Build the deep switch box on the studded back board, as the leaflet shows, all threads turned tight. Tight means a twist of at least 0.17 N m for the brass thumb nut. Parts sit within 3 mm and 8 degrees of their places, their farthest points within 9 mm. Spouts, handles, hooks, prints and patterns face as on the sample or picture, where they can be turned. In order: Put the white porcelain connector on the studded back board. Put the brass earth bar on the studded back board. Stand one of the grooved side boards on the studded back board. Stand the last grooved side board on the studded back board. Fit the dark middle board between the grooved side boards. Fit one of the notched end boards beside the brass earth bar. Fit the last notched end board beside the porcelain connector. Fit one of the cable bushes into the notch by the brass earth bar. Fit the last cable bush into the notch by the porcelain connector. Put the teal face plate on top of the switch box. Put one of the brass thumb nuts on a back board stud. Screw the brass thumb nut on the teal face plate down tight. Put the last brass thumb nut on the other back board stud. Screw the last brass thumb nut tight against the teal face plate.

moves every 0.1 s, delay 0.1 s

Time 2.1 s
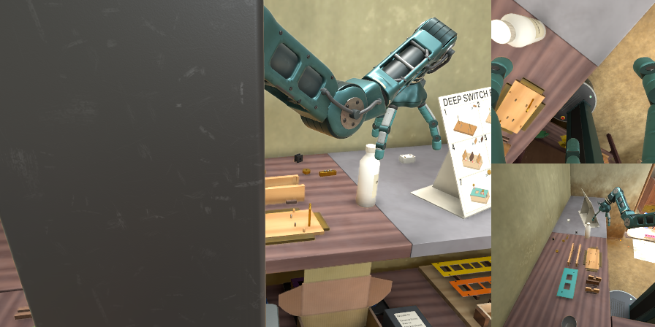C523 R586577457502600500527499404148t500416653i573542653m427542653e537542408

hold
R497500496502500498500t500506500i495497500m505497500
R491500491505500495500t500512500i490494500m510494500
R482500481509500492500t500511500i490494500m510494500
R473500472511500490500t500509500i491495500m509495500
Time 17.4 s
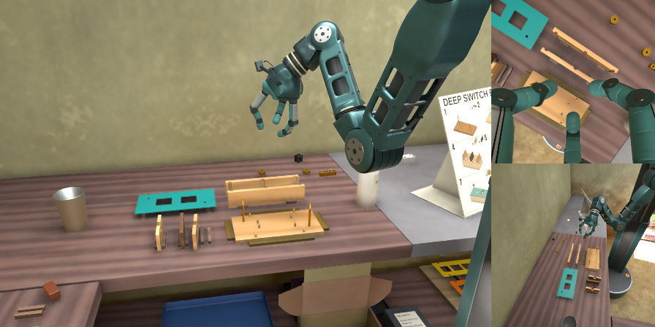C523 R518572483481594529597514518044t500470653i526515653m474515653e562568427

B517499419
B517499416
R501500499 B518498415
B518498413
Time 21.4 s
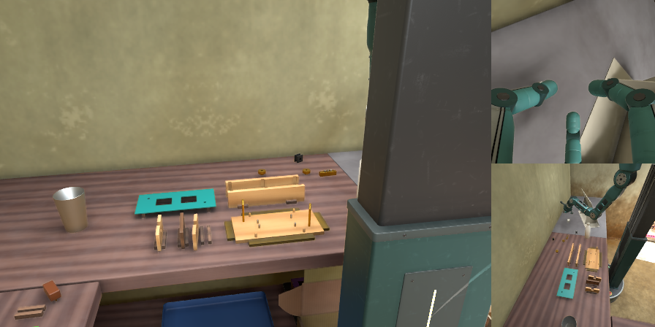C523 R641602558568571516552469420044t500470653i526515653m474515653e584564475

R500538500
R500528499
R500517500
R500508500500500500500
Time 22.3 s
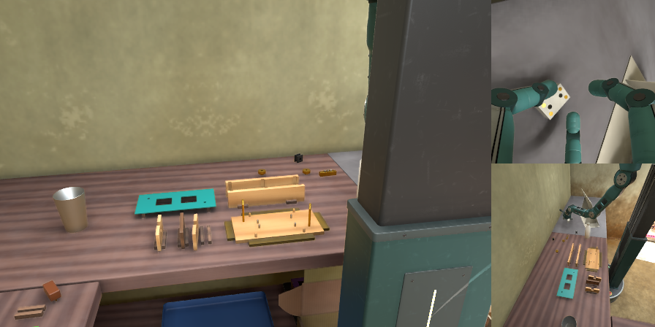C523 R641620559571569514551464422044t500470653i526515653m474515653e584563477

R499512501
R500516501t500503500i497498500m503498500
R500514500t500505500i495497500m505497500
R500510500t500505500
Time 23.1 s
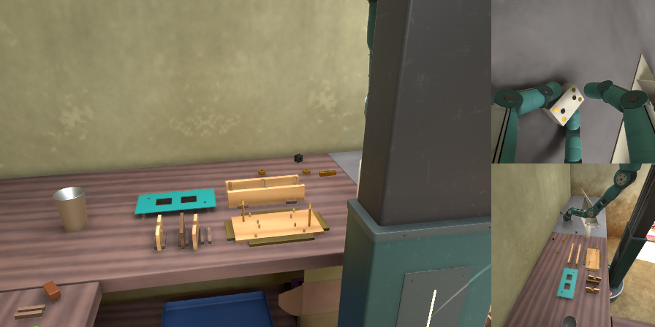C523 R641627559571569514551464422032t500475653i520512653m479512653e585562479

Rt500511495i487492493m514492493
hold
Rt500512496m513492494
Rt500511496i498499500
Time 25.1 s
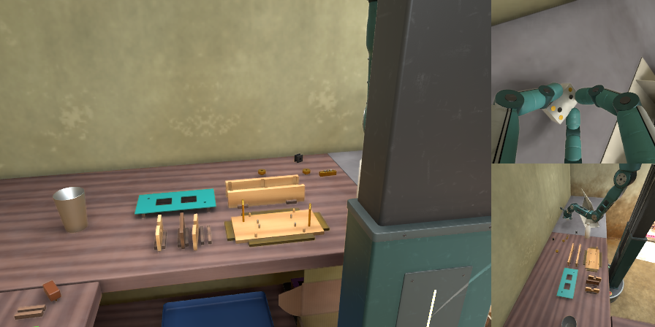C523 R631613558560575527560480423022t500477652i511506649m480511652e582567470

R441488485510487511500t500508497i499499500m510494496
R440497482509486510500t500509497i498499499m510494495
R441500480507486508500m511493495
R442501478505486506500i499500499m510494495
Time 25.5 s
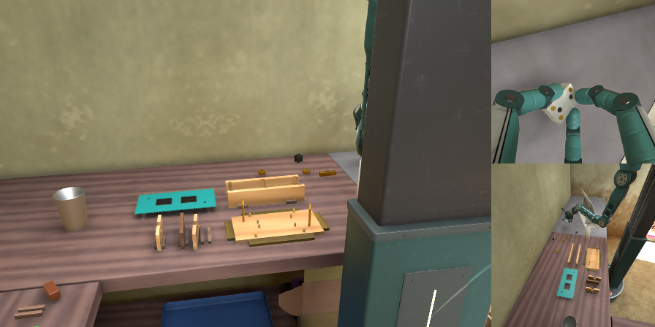C523 R606608552541578548576500435021t500477652i510506649m480511652e574573454

R443501476504486505500t500508497i501501500m509494496
R445500473502487503500t500507497i502501501m508495496
R446500471500486502500
R447500470498486500500
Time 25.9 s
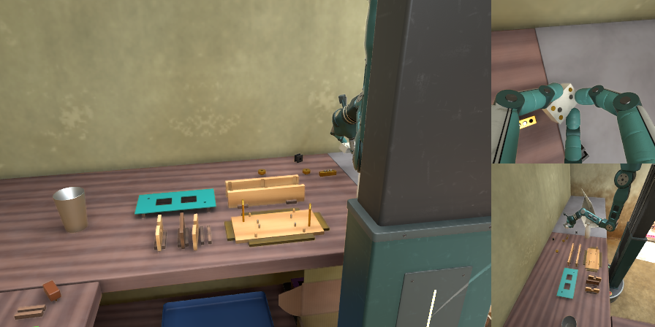C523 R581608541526577558587507451022t500477652i510506648m480512652e568575437

R449501469497486499500m509494496
R451501467495485498500t500508497i499499499m510494496
R452500465494485496500m511493496
R454500464493485495500m511493495
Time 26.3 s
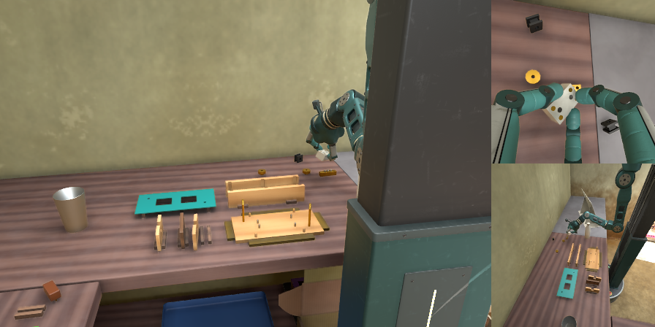C523 R560608527516580558595503470022t500477652i510506649m480512652e567574425

R456500464492484494500
R459500463491484493500m510494495
R460499462490484493500
R462500461491485494500
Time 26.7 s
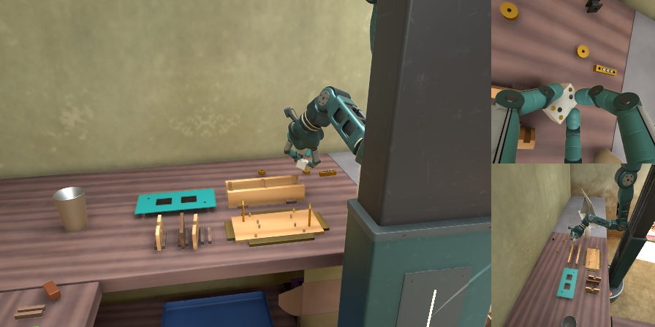C523 R541608511512585552599491493021t500477652i510506648m480511652e572573420

R464500460493485495500
R466500459496485496500
R468500458498486498500
R470500458501486502500
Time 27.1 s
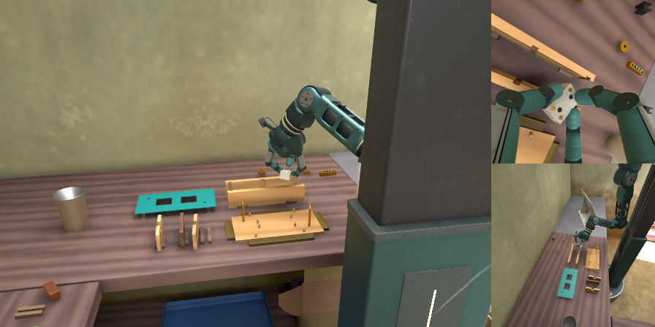C523 R526608494508588547597483515021t500477652i510506648m480511652e579573421

R473500459503487505500
R475500459505487505500
R477501459507487504500
R478505459509487502500
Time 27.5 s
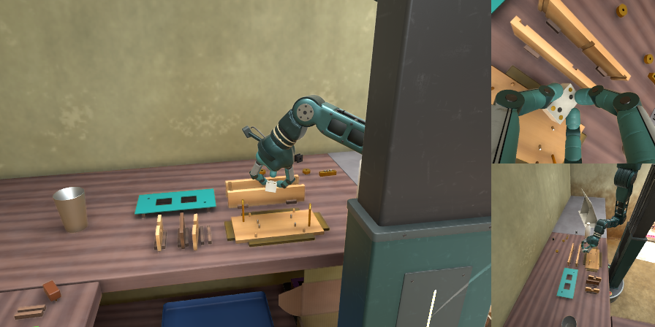C523 R515608477494585553594486533021t500477652i510506648m480511652e591571423

R480510460510487500500
R483518465511488496500
R486524471512490493500
R491522481512493492500
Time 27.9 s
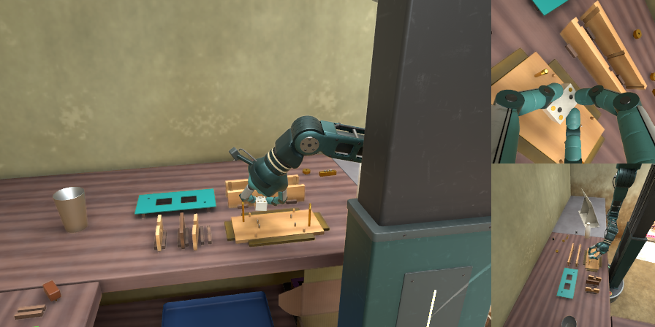C523 R507614462487576564586477545021t500477652i510506648m480511652e596570438

R495515491510497492500
R499507497506499494500
hold
hold
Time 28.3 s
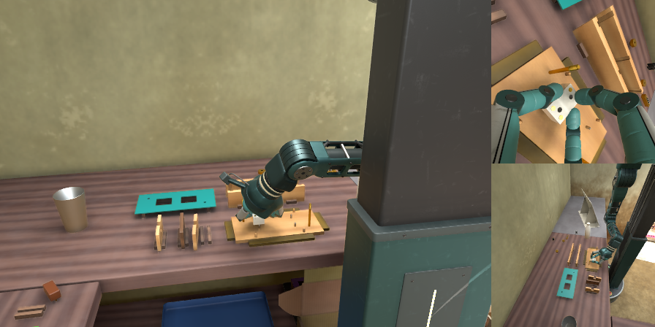C523 R505619458490568572581463545021t500477652i510506648m480511652e589572442

hold
R501500500499499501500
R501501500
R501503500
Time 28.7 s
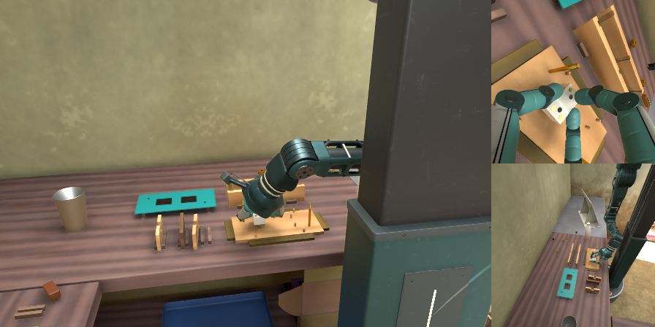C523 R505619458489569572581464546021t500477652i510506648m480511652e589572443

R500504500
R500506501
R500508501
R500508500
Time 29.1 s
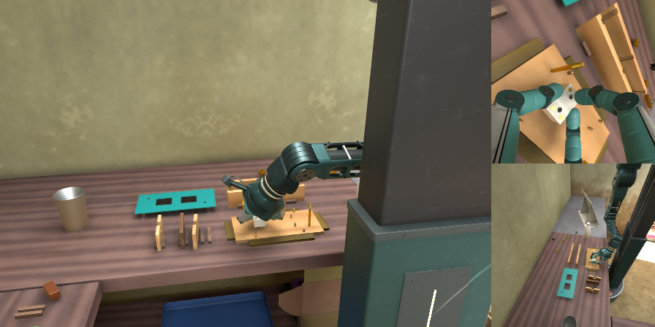C523 R505621458489569572581464546021t500477652i510506648m480511652e590572443

R500506499
hold
Rt500506497m507495497
Rt500502499m502498499
R500499500t500499500m499500500
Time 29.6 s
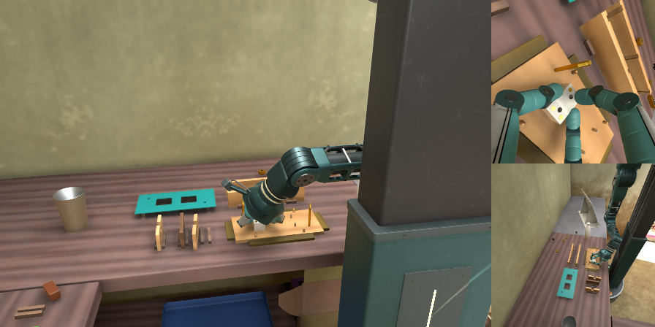C523 R505623458489569572581464547022t500477652i510506648m480511652e589572443

Rt500499500i501501500m499501500
Rt500498500i502501500m499501500
Rt500498500i503502501m498501500
Rt500494500i508505502m495503500
Rt500495500i511507503m495503500
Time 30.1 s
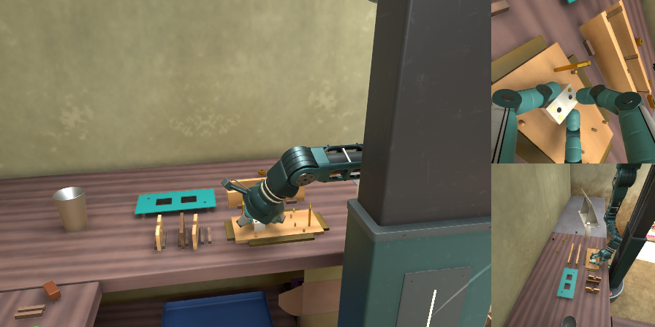C523 R505623458489569572581464547027t500474653i512507648m478513653e589572443

Rt500497500i511507503m497502500
Ri508505502
Ri505503502
Ri503502501
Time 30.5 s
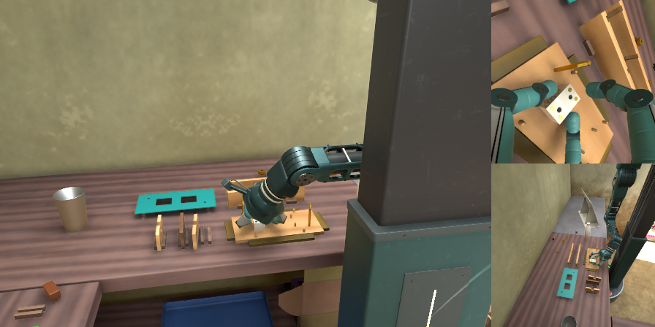C523 R505623458489569572581464547042t500470653i523514651m474515653e589572443

Rt500503500i500500501m502499500
R501494501498500501500t500503499i498499499m503498499
R501485502496499502500t500506498i493496497m508496497
R502473506495494501500t500501500i499500500m501500500
R504464511494489499500t500503499i496498499m504498499
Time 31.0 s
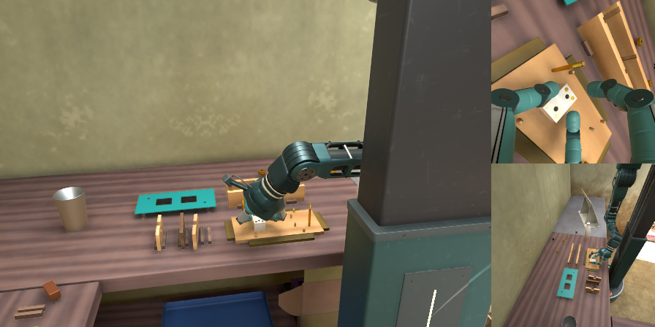C523 R506620458488571569581467548037t500473652i523513651m477513652e591572442

R508465517495483497500t500499501i502501502m498501502
R509471521497478495500t500502500i498499500m502499500
R509481524500474492500t500499501i502501501m498501501
R509490527502471489500
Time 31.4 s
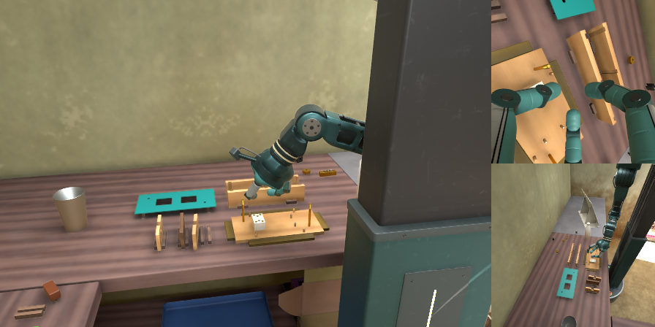C523 R508607465476577560567468567034t500474652i522513652m478513652e598569431

R510497529505470488500
R511499529508470487500
R513501529512471487500
R515501529516472487500
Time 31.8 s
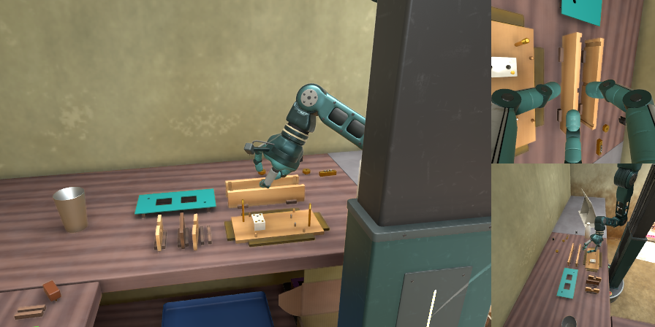C523 R512604476465578552527455585036t500474652i523513652m477513652e586572421

R516501528518473487500
R516500527520474486500
R517500527520475484500
R517500528519477482500
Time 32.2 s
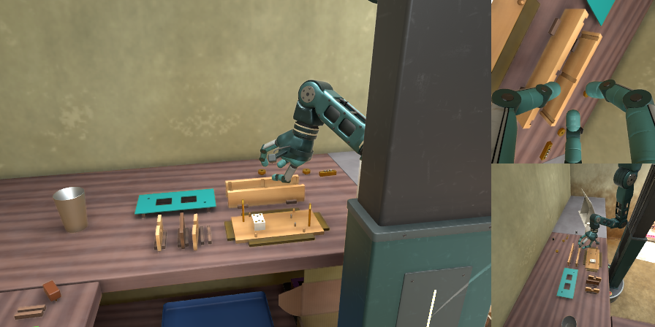C523 R519604488457572555484434573036t500474652i523513652m477513652e580573421

R517500528516479481500
R518500528514481479500
R519500527512482477500
R519500527511483476500
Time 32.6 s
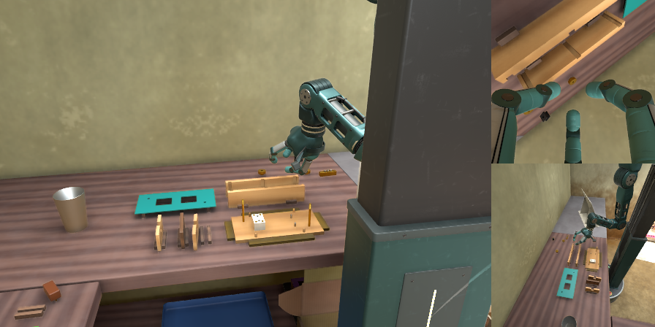C523 R526604500458570558446429545036t500474652i523513652m477513652e577574423

R519499527508484476500
R520499526506484475500
R521499526504484474500
R522499526501483474500
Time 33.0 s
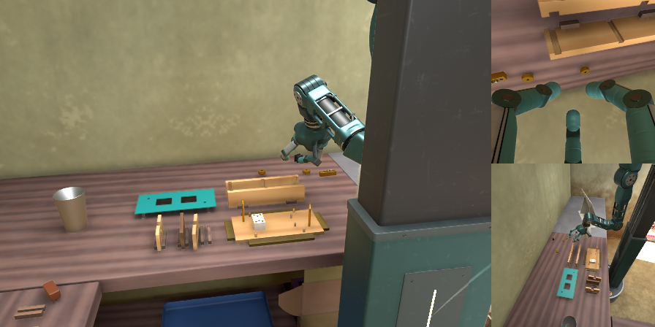C523 R535604511469576557416450520036t500474652i523513652m477513652e572575429

R523500525499482475500
R524500525497481476500
R524505524494480477500
R525512524492478478500
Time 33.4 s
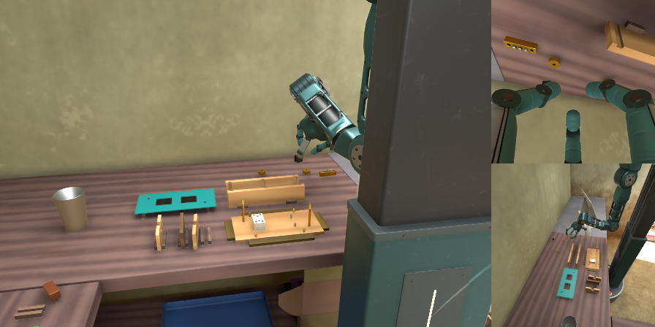C523 R545604521483585550402483496036t500474652i523513652m477513652e567575437

R526522523489476480500
R527531523486474482500
R525533521484475487500
R523530518482476491500
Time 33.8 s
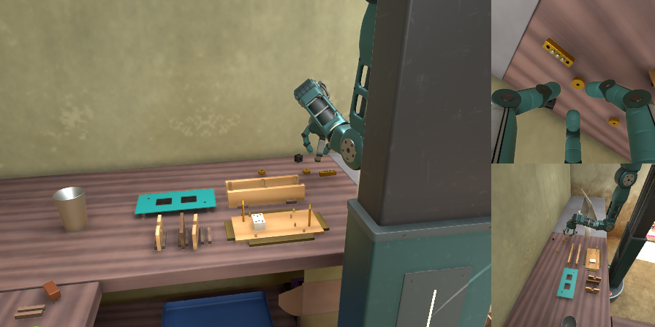C523 R557613531495595532408508462036t500474652i523513652m477513652e564575445

R518520514482481494500
R511510509482488497500
R505503505487494498500
hold
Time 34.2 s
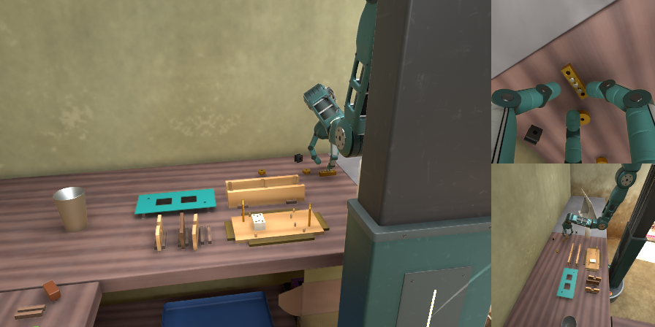C523 R565622537499600505422503437036t500474652i523513652m477513652e563572458

R500500499499499500500
hold
hold
R500504500
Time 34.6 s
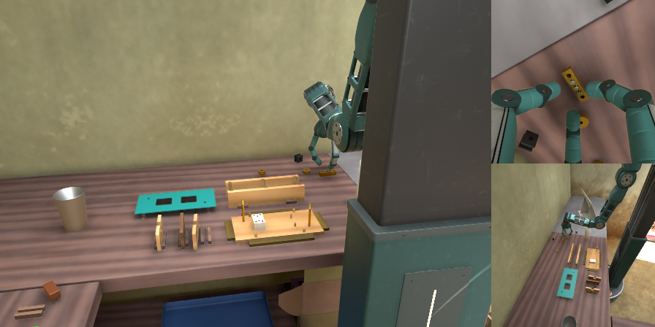C523 R565622537500600500424500435036t500474652i523513652m477513652e563572461

R500508500
R500513500
R500516500t500503500i498499500m502499500
R500515500t500505500i496498500m504498500
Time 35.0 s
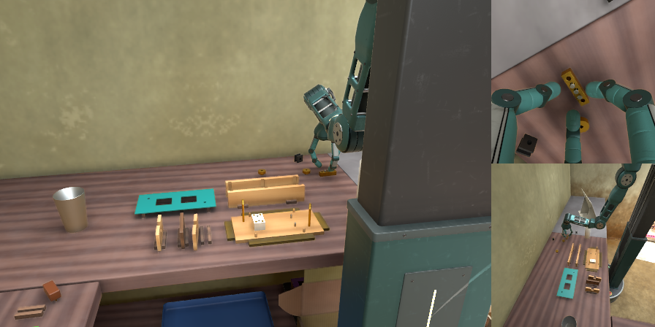C523 R565625537500600500424500435036t500474652i523513652m477513652e563572461

R500510500t500505500
R500505500t500505500i496498500m504498500
Rt500505500i496498500m504498500
Rt500505500i496498500m504498500
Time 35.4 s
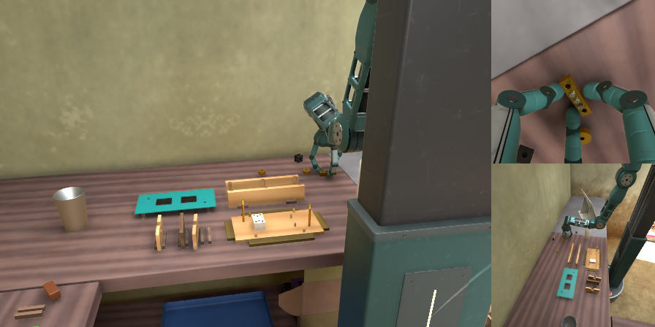C523 R565630537500600500424500435027t500479652i519511652m481511652e563572460

Rt500505500i496498500m504497500
Rt500500499i501500500m504497500
R500500500t500499500m505497500
Rm505497500
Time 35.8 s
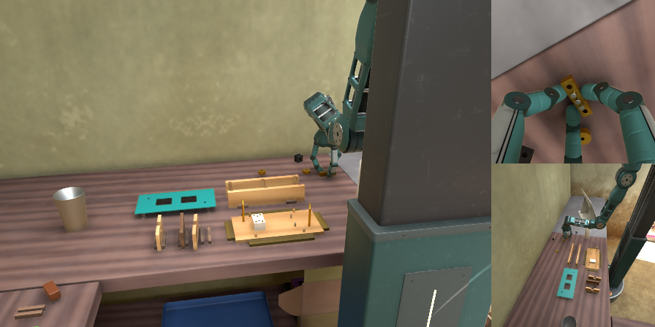C523 R565630537500600500424500435021t500482653i517510653m484509653e563572460

Rm506497499
Rm506496499
Rm506496499
R500497500m506496499
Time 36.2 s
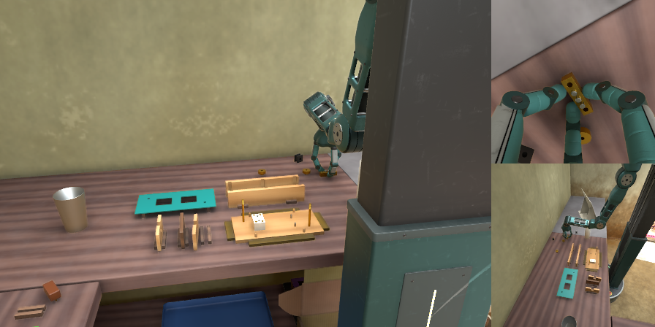C523 R565630537500600500424500435019t500482653i519511653m488507653e563572460

R500494500m507496499
R500488500t500502499i498499499m504498498
R500484500t500505498i493496497m507496496
R500486500t500508497i489494495m510494493
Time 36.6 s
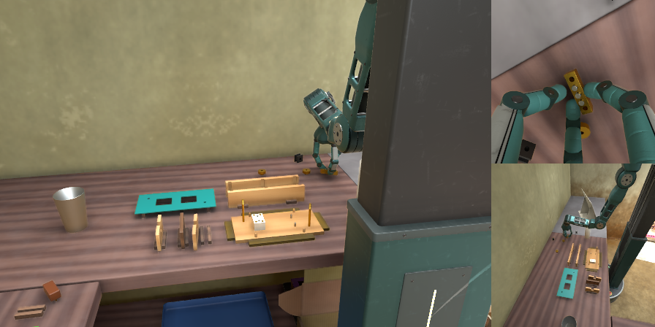C523 R565626537500600500424500435018t500482652i520512653m491505654e563572460

R500490501
hold
Ri490494496
hold
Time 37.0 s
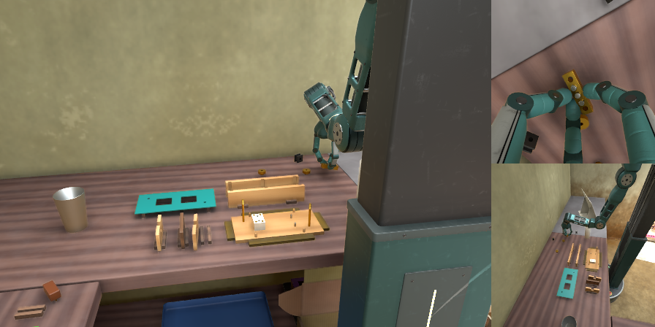C523 R565623537500600500424500435011t500489650i519511653m493504652e563572461

hold
R494492493506496500500
R486482485512491500500
R474470471515484498500
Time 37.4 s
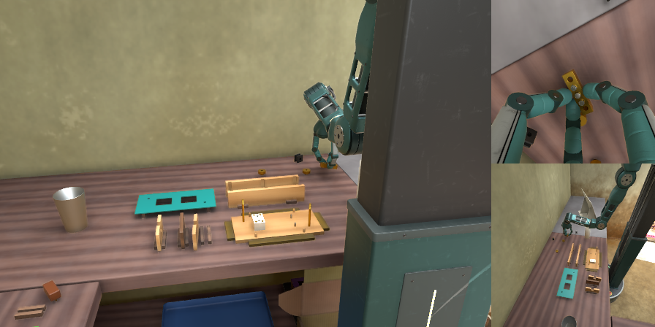C523 R564621535500600505427504432011t500489650i519511653m493504652e563572458

R465463459515478496500
R461469451514473494500
R462481448512471492500
R465492447510471492500
